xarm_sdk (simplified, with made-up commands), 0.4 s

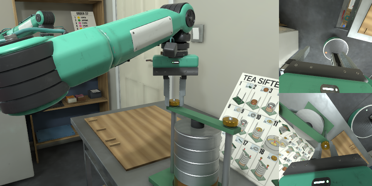R 543 -538 233, 0 0 -100, -82 57 0, 26. L 389 307 275, 0 0 -100, 0 -100 0, 110. Base. Camera 164 -1005 419, 49 83 -26, 86 -51 -2
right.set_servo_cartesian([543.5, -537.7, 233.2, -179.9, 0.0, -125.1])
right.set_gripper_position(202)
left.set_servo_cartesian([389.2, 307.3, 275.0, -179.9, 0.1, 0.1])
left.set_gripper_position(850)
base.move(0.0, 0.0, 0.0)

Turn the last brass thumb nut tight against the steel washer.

right.set_servo_cartesian([543.9, -537.3, 233.1, -179.8, 0.5, -140.1])
right.set_gripper_position(318)
left.set_servo_cartesian([389.5, 307.4, 274.8, -179.9, 0.1, 0.1])
